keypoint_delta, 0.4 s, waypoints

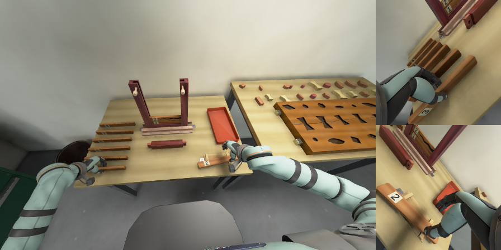R 194 545 243, 0 100 0, -22 0 98, 49, tips 13 8 104, 18 70 105, 4 70 106. L -394 605 191, 4 100 -6, 4 -6 -100, 10, tips 13 -29 105, 18 -52 104, 4 -52 102. Base. Camera 1345, 1 80 60, 100 -2 0

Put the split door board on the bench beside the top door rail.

R500500500499500504501500495t499500499i500500500m500500500 L517463512502498480500501521t500512500i500491501m500490502 B500500500
